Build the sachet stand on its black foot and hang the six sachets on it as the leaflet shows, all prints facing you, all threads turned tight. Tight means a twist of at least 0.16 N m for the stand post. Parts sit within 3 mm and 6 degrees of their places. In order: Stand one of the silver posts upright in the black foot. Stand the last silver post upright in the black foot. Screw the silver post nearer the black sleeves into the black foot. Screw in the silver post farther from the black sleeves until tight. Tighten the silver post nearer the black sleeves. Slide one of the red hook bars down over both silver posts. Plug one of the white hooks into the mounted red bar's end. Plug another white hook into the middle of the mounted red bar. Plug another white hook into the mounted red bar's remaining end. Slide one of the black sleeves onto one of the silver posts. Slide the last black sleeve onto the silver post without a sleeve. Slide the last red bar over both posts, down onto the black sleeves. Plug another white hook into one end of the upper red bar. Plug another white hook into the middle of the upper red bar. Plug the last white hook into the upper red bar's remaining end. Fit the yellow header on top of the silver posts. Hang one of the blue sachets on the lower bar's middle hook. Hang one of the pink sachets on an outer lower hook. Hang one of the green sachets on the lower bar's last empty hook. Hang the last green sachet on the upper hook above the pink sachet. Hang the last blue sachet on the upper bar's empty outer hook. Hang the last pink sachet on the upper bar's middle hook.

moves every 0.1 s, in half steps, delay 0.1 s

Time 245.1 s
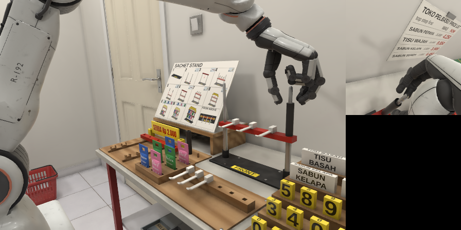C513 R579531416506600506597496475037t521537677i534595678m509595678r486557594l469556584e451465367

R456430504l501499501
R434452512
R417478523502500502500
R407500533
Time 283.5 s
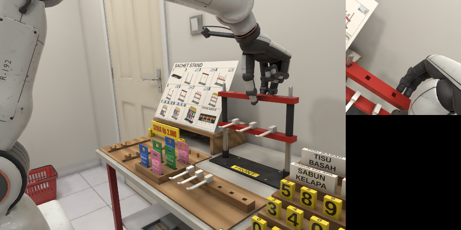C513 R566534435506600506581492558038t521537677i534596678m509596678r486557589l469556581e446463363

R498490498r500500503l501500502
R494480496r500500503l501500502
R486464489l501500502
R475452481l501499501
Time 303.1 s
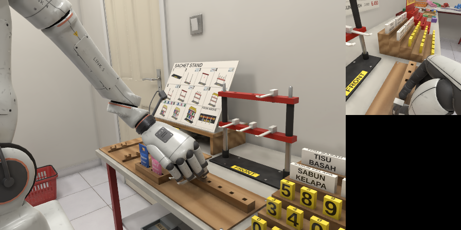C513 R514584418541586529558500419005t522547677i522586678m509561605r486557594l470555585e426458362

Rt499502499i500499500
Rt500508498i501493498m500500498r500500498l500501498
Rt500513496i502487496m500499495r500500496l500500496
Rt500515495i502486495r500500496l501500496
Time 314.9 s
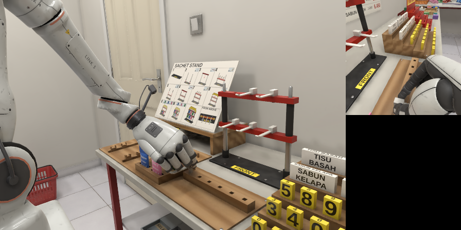C513 R508578426544582536559503419000t521551677i523581678m509562594r486558584l470558575e423458361

R527408517498502498500t501511497i501490497m500501496r499501497
R539406525t502512496i502488496r499502498l500501498
R547406530498504498500t502514496i502487496m500501498l500501499
R551408532t502516495i502485495m500501499r500502499
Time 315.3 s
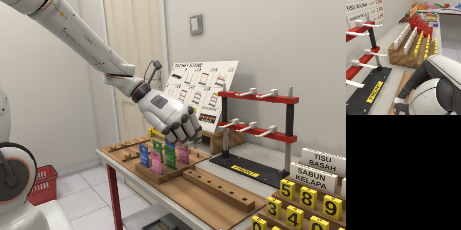C513 R515559430545583534558502419000t521551676i523581678m509563590r486559580l469559572e420457354

R551408534498502498500t502517494i503483494r500502499
R553406534498502498500
R553410532498504498500t502515495i502485495
R555408534498502496500t502517495i502483494
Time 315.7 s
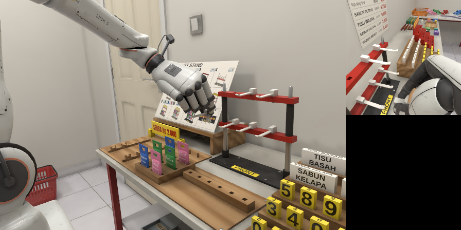C513 R526539437545583531556501417000t521552676i523581678m509564589r486561579l469560572e422457357

R555416534498502496500t502515496i502485495
R562428540t502517495i503483494
R566448546500502498500
R568476546
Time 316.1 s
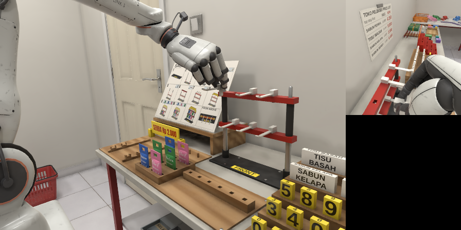C513 R539522445546584529555499416000t521552677i523581678m509564589r486561579l469560572e428459365

R562496540
R545506530
R525506515
R510504506
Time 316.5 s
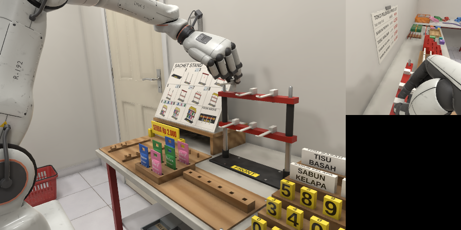C513 R550521453546584528554498416000t521552677i523581678m509564589r486561579l469560572e437464377

R502500500t502514495i502486495
Rt502509497i501491497
Rt502507498i501493498
hold
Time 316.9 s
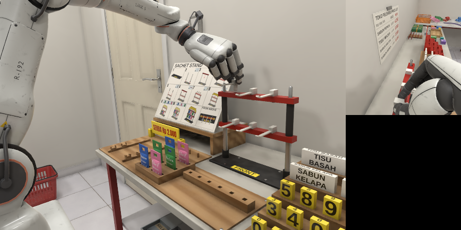C513 R551521453547583529554498416000t522551676i523581678m509564589r486561579l469560572e438464377

R498500498498500498500
R498502500
R496506500498500498500
R498508498
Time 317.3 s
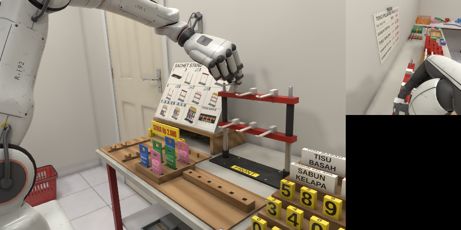C513 R551522454548583528554497416001t522551677i523582678m509564589r486561579l469560572e438464378

R498508498498500500500
R500506498
hold
hold
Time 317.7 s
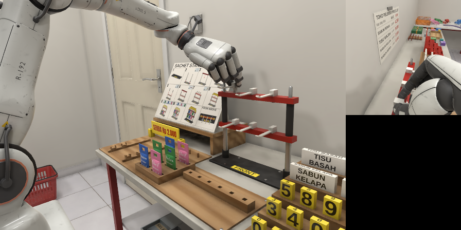C513 R551524454548583527554496416001t522551677i523582678m509564589r486561579l469560572e438465379

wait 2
R498500496
R498504496
R500510498
R500514498
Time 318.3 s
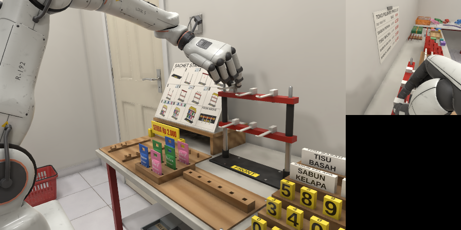C513 R551525454548583527554496416001t522551677i523582678m509564589r486561579l469560572e438465378

R500512496
R498506496
hold
R498500498
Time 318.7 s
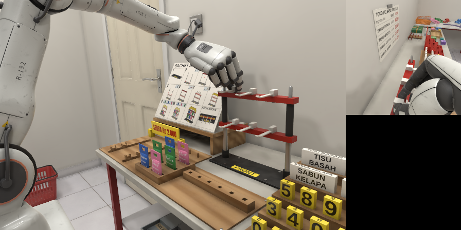C513 R551527454548583527554496416001t522551677i523582678m509564589r486561579l469560572e438465379

hold
R500498498
Rt501506498i501494498
Rt500502499i500498499
Rt500499500i500501500
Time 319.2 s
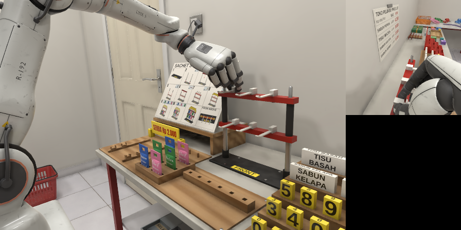C513 R551528454548583527554496416001t522551677i523582678m509564589r486561579l469560572e438465379

Rt500499500i500501500
Rt500498500i500502500
Rt500497500i499502500
Rt500496500i499504500
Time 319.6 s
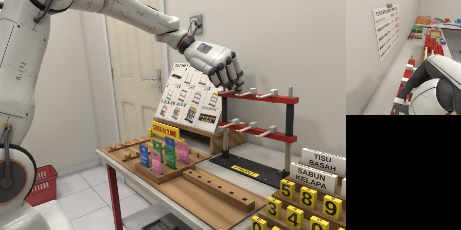C513 R551527454548583527554496416003t522549677i523583678m509564589r486561579l469560572e438465379

Rt500496500
Ri500502500
Rt500498500
R498498496
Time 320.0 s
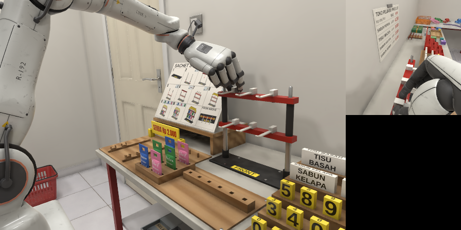C513 R551527454548583527554496416009t522545676i522587678m509564589r486561579l469560572e438465379

R494490494
R490480490
R483470487t500501500m500500503r500499502l500499502
R479468483m500498510r501497509l500497507
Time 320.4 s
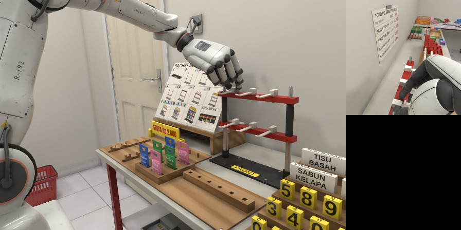C513 R549525453548583527554496416010t522544676i522587678m509564589r486561579l469560572e437464378

R479472485t499501500m500499507r500499507l500498505
R483478487t499501500m500497507r500499504l501498507
R492488492m500498506r499500503l501499505
Rl501499505
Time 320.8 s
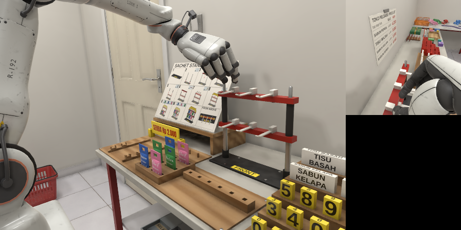C513 R545520450548583527554496416007t521545676i522587678m510561599r486559587l469556580e434462374

Rm499500503r500500503
Rm499501502r500500503l501500502
Rm500501502l501500501
Rt500494502i500509502m500501507r500499502
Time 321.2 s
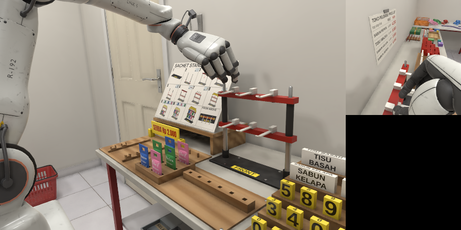C513 R545520450548583527554496416007t521546676i522587678m509561603r486558591l470556584e434462374

Rt499475504i501526504m499502528
Rt500460502i504543502m496540562r500499502
Rt500450497i507538499m498572563
Rt501463495i508531495m502578537
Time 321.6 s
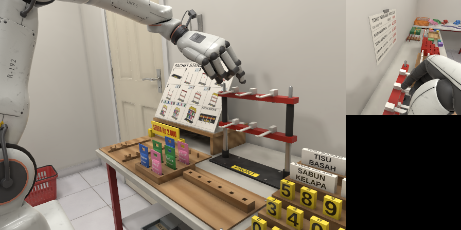C513 R545520450548583527554496416069t521513680i525624682m506582658r486557593l470556584e434462374

Ri507518496m503543510
Rm502520499
Ri502503499
R498498498t500502501i501495501m500499499
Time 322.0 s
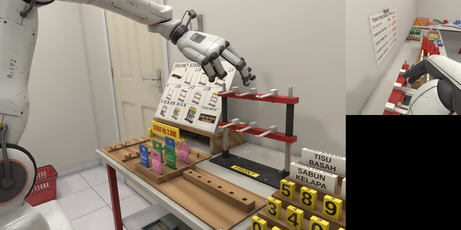C513 R545520450548583527554496416136t522485675i533648677m509646678r486557594l470556584e434462374

R494498498498498500500t500508501i500490501m500490500
R488498500496494502500t500511501i500487500m500487500
R480500503494490504500t500513501i500489500m500488500
R474500505492484506500i500489500m500488500
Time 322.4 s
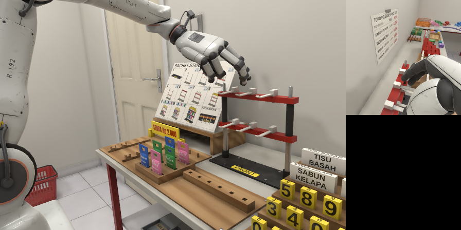C513 R544520451546584527557495418121t522493677i533635678m509636678r486557594l470556584e434462373

R470500505490482508500i500488500m500488500
R470500505488482508500t499503498i500489500m500488500
R468504507488480510500t499509499i500489500m500488500
R468504509488480510500t500511500i500488500m500488500
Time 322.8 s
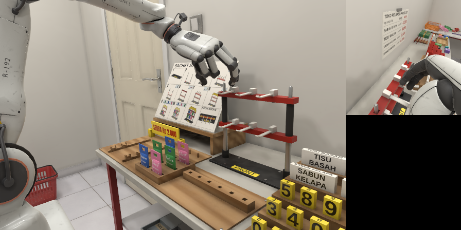C513 R537521452538589525568492427096t521503677i533620678m509620678r486557594l470556584e431461371

R466502507488480508500t500512500i500488500m500488500
R466502507488480508500t500512500i500488500m500488500
R468502507490482508500t500511500i500488500m500488500
R468502507490482510500t500511500i500488500m500488500
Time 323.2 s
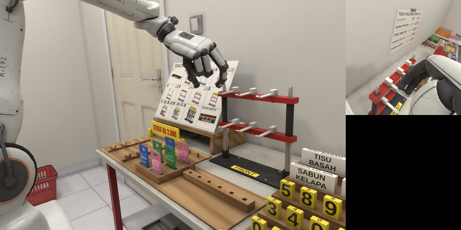C513 R529522454528593522578490438065t521518677i533604678m508604678r486557594l470556584e429460369

R466502507488480510500t500511500i500487500m500488500
R468502507488480508500t500511500i500487500m500488500
R468504507488482508500t500511500i500494500m500495500
R468502509488480510500t500511500i500496500m500495500
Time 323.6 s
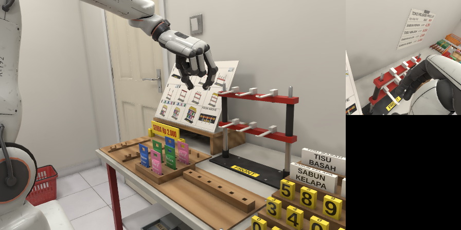C513 R522523456519597516587491451035t521532677i534588678m508588678r486557594l470556584e428459368

R468502509490480510500t500512500
R468502507490482508500t500501500m500499500
R468504507488480508500t500504499i500496499m500497499r500500499l500500499
R468504509488480508500t500503500i500499500m501500500r500499500l500500501
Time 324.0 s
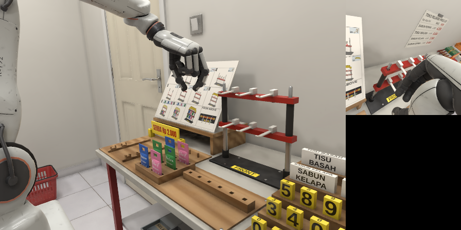C513 R515525458511599510593493465023t521541677i534585678m508586678r486557594l470556584e427459368

R468504509490480510500t500505500r500500501
R468504511490482508500t500504500m500501500r500500501l500500501
R469508517492480506500t500505499i500498499m500497499r500501499l501500499
R471514527494480504500t500502500i500501500m499500500r500500499l501500499
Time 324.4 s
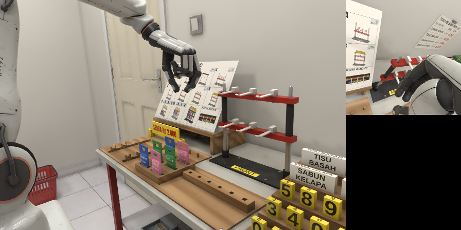C513 R507526461504600502598497479017t521547676i534584678m509585678r486557594l469556585e426459368

R473520539496478500500m500501500
R478524549500478496500
R478528553502478496500
R478530555504478494500
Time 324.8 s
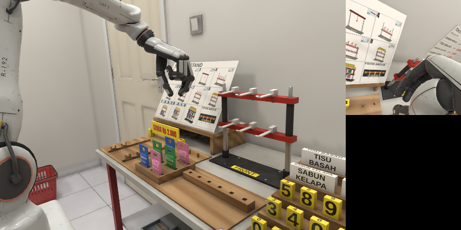C513 R502531470504600500600496496016t521548677i534585678m509585677r486557593l470556584e426460371

R478530557504476494500
R478530557504476494500
R478528557506476494500
R478530557506476494500
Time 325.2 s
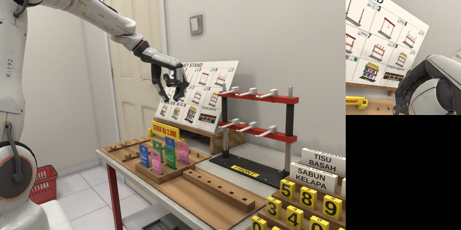C513 R498538483508600501599491513016t521548677i534585678m509586677r486557593l470556584e426461376

R478528555504478494500
R478530557504478494500
R480528557506476494500
R480528555506476494500
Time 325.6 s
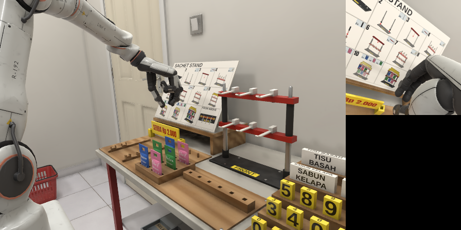C513 R493545496512599504594487530016t521548677i534585678m509586677r486557593l470556584e427463381

R478528557504476494500
R478530559504478494500
R480528557506478494500
R480530555506478494500
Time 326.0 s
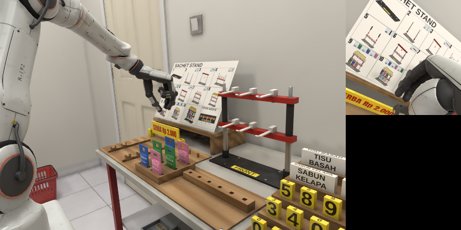C513 R489552509516598508587482546016t521548677i534585678m509586677r486557593l470556584e427466387

R484532545504480496500
R489534534504484498500
R499534522504492498500
R504534510
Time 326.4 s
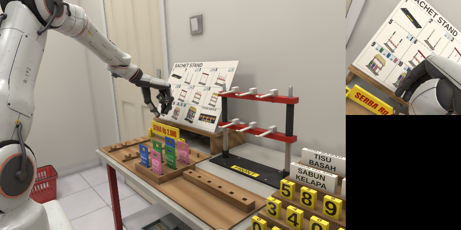C513 R486559519517598511580480557016t521548677i534585678m509586677r486557593l470556584e428469393

R504526504
R504516500
hold
R502500498
